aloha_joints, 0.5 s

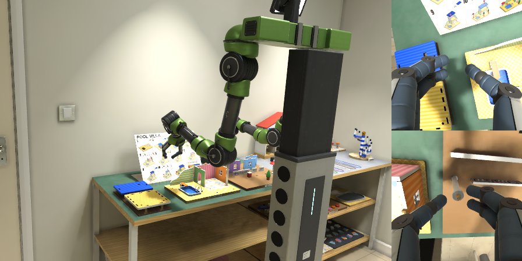R joints 0 17 83 35 -103 88, 560 -170 127, 1 -9 -100, 17 -98 9, 29, tips 0 -23 146, 12 22 146, -12 22 147. L joints 13 3 111 37 -106 59, 548 258 206, 50 7 -87, -29 -93 -24, 24, tips 0 21 145, 12 -20 146, -12 -19 146. Torso joints 744. Base. Camera -938 1119 680, 81 -56 -19, -56 -83 5
[0.232, 0.051, 1.935, 0.641, -1.845, 1.036, 0.19, 0.000, 0.021, 0.145, 0.012, -0.020, 0.146, -0.012, -0.019, 0.146, -0.005, 0.290, 1.447, 0.612, -1.801, 1.535, 0.23, 0.000, -0.023, 0.146, 0.012, 0.022, 0.146, -0.012, 0.022, 0.147, 0.744, 0.000, 0.000, 0.000]

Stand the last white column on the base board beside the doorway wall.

[0.232, 0.051, 1.936, 0.641, -1.845, 1.036, 0.19, 0.000, 0.022, 0.145, 0.012, -0.020, 0.146, -0.012, -0.020, 0.146, -0.005, 0.287, 1.419, 0.608, -1.774, 1.516, 0.08, 0.000, -0.014, 0.146, 0.012, 0.013, 0.147, -0.012, 0.013, 0.147, 0.744, 0.000, 0.000, 0.000]
